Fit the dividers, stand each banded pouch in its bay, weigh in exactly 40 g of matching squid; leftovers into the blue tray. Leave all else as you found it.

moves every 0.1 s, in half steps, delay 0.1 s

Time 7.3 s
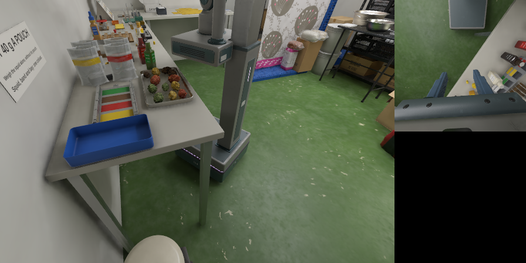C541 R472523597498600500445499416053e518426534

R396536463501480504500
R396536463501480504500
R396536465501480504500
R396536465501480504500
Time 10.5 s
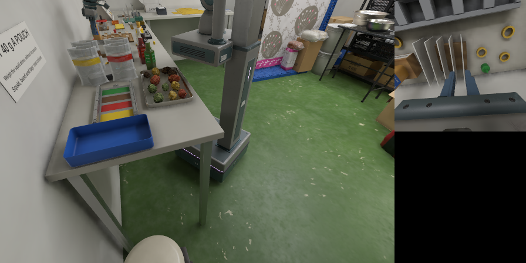C541 R346572551483598495528500404020e437482550

R508576492
R505570495
R501560498
R501552498
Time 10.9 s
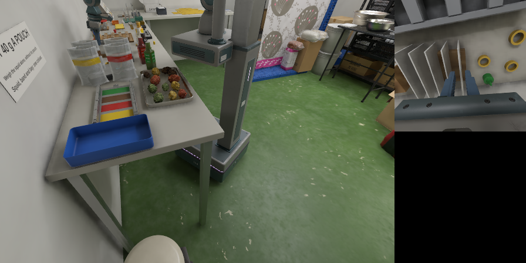C541 R347586549483599495528500404020e435487550

R500538500
R500520500
hold
hold
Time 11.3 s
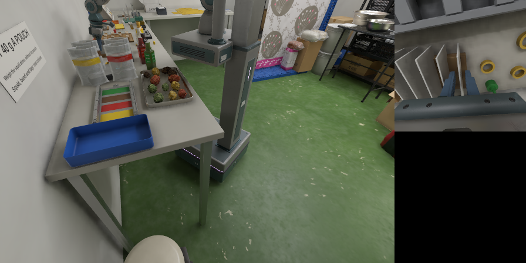C541 R347593549483598495528500404020e433492550

R502498501500500500480
hold
R500500500
hold
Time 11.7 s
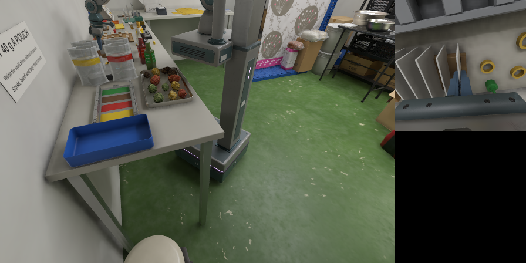C541 R347593549483598495528500404002e433492550

hold
hold
R500468500
R502432501
R503400497
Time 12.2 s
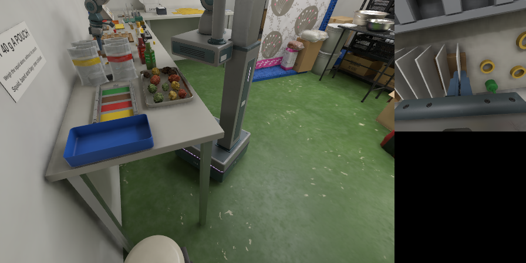C541 R347592549484599495528500404002e434491550

R510396486
R519406457
R535424430
R543436412499498502500
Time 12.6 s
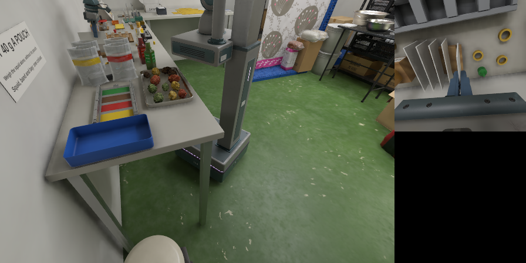C541 R349572546483598495528500404002e439478548

R546440411
R544440410
R544440410499498502500
R544442408
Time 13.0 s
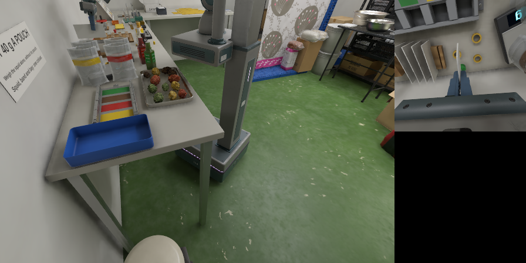C541 R358559528482598495528500404002e447463539

R546442411
R546442411498500501500
R544442410498498501500
R547448407
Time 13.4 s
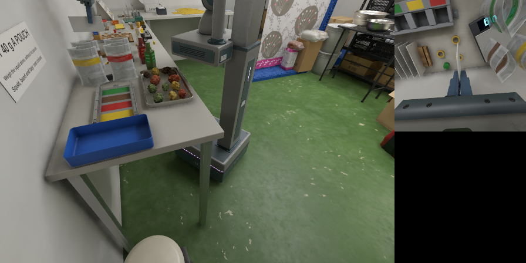C541 R367547510481598494529500404002e456452531

R547458405499498502500
R550474401
R551486398
R552496396499498502500
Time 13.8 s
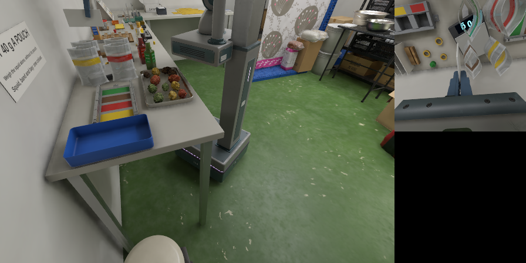C541 R377539490479598494530500405002e464445523

R552500396
R552500396498498501500
R551498398
R551504398499498502500
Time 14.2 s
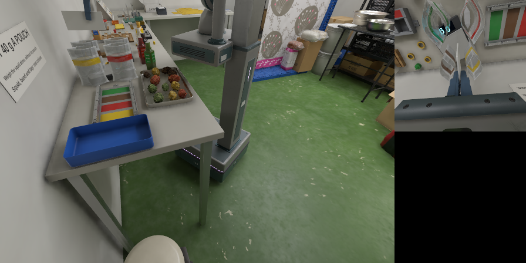C541 R387538469478597493531500405002e468443514

R551514398499498502500
R551528400
R548540403497500503500
R547548407
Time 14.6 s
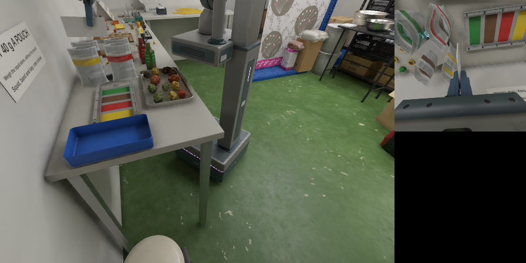C541 R398541448477597493532500405002e471444504

R549552407499498502500
R547552407499498502500
R547552407
R546550409499498502500
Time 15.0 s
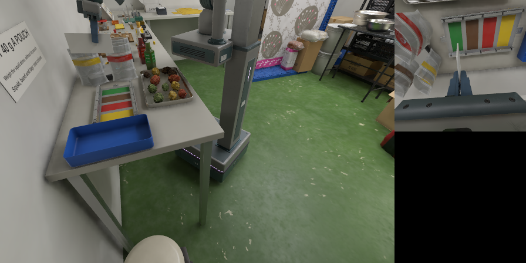C541 R407551429476597492533500405002e471449491

R546550409499498502500
R547552407497498503500
R547552407
R547550407
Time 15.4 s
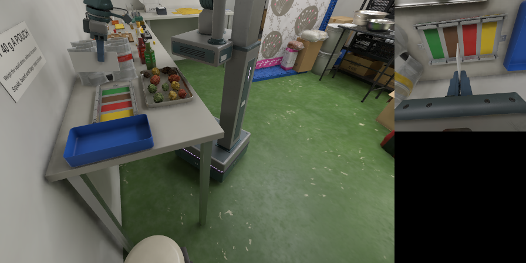C541 R417562411475596491534500406002e472458477

R547550407499498502500
R546550409
R545552415499498504500
R535554435
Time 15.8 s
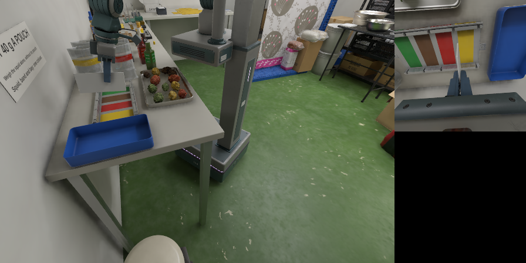C541 R426572392474596491534500406002e475469463

R521554460
R506536485
R501514498
hold
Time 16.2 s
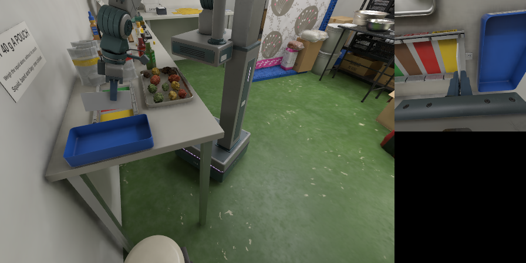C541 R431582382473596490535500406002e478479455

R502498501
R502500501
R510508501
R521514499
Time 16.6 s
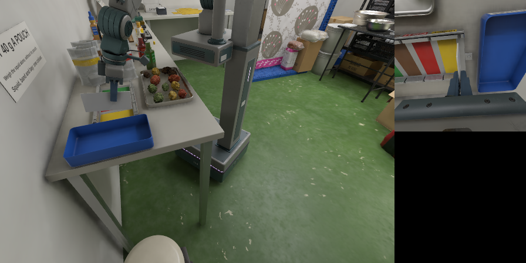C541 R431583382473596490535500406002e478479455

R519522499498498499500
R510528501
R507528506
R511524505501500498500
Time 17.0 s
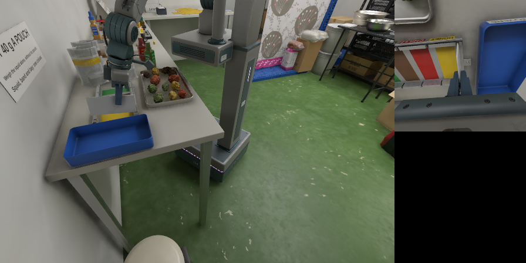C541 R434587382473596489536499407002e479480454

R510518503503500495500
R506520502505500489500
R502520500507500481500
R500518502507500479500
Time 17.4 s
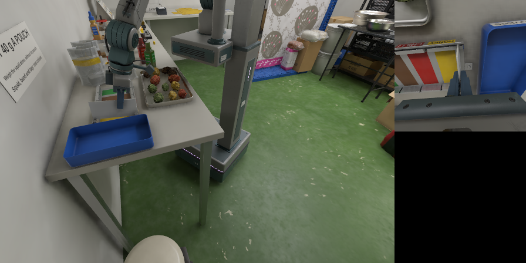C541 R434591382475596490535499406002e477483453

R502512500506500485500
R504506501
hold
R503500503
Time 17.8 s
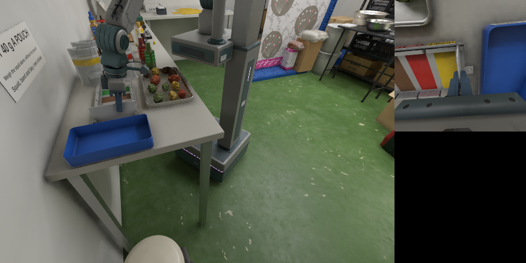C541 R434593382484598493535499406002e472488454

R503500503501500498516
hold
hold
hold
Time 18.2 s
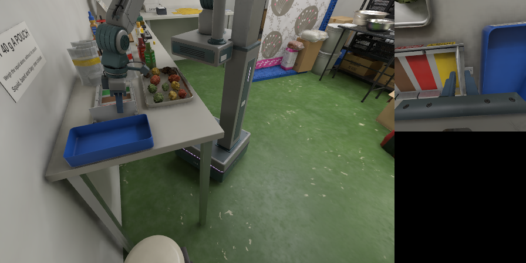C541 R434593382484599493535499406018e472488454

R500494500
R500466500
R499434504
R490412522
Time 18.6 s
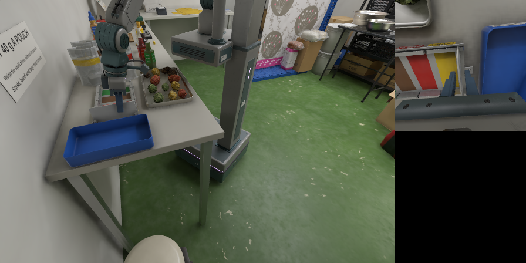C541 R434591382484599493535499406018e473487454

R478412544
R463428571
R454446589502502501503
R450456599
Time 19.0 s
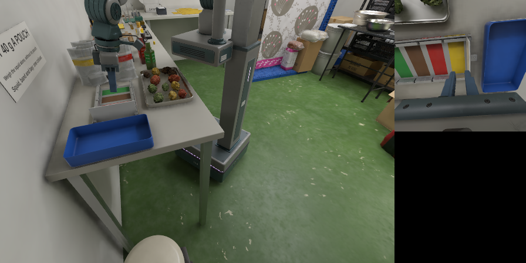C541 R430575390484599493536499407018e472473463

R450456599e477446573
R450458599
R449458600500502500500
R450458599
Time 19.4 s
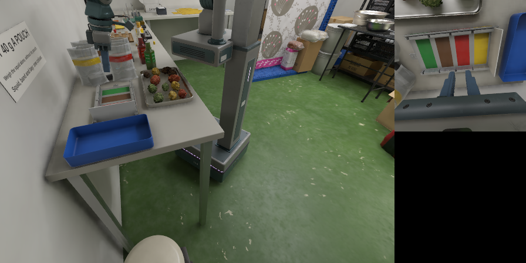C541 R420566410484598494534500406021e468461477

R452456599
R450456599501502498500
R450458599
R449460600
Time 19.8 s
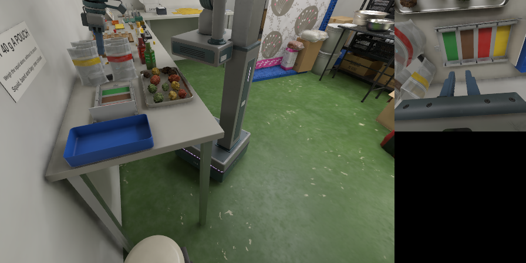C541 R410557430484598494533499406021e466453491

R451462601
R449472602502502501500
R448482604
R446494606500502500500
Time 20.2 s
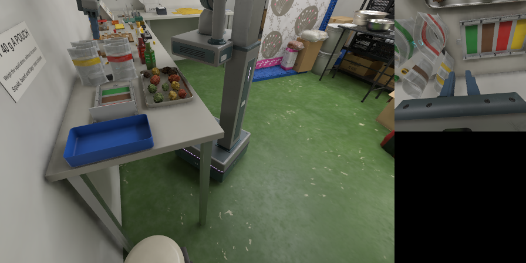C541 R399550450484599494533500406021e466448504

R446498606500502500500
R446500606
R448500604
R448500606500502500500
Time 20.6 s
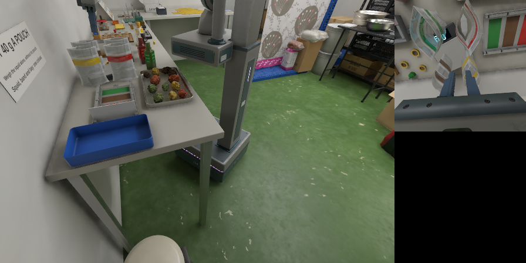C541 R388549471484599494532500405021e463447515

R447500608
R446506606
R446514604500502500500
R449524602
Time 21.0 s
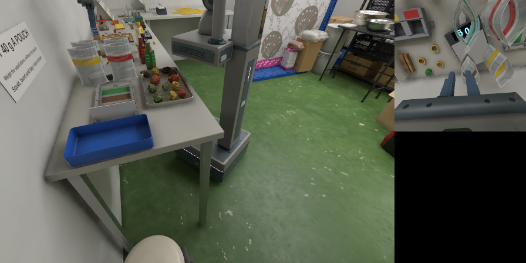C541 R379549490484599494531500405021e458450525

R451532601
R452540599
R450544599501502502500
R450546599
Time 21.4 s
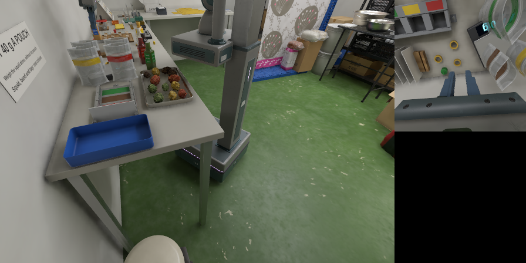C541 R367555513484599494530499405021e452456535

R452546597500502500500
R452546597500502500500
R452546599
R452544599
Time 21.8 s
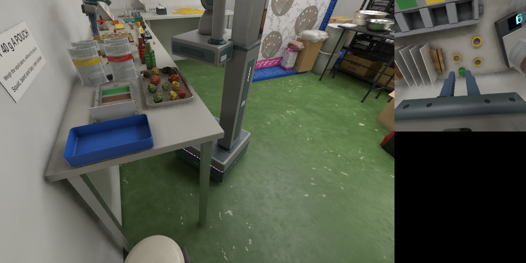C541 R357565533484599495529499404021e444467544

R455544596500502500500
R460538583
R467530564
R480516536
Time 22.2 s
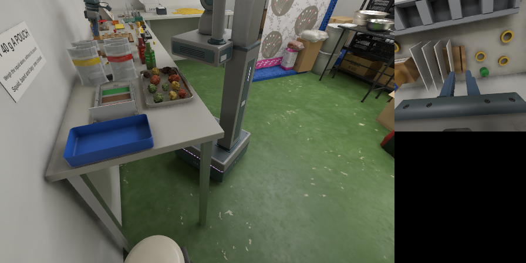C541 R347574552484599495528499404021e438482552

hold
hold
hold
R500500500
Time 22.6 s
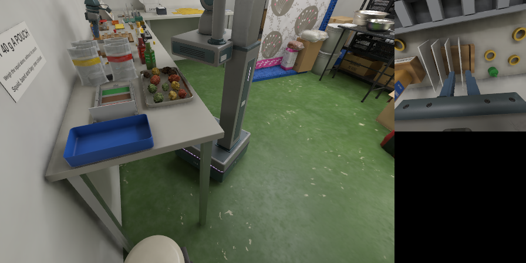C541 R345576557484599495528499404021e436487554

hold
R500512500
R500534500
R501554498
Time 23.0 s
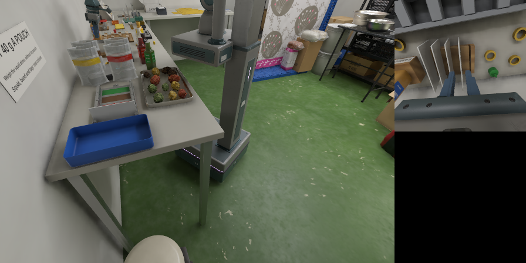C541 R345577557484599495528500404021e436487554

R501562498
R500558500
R500554500
R500540500
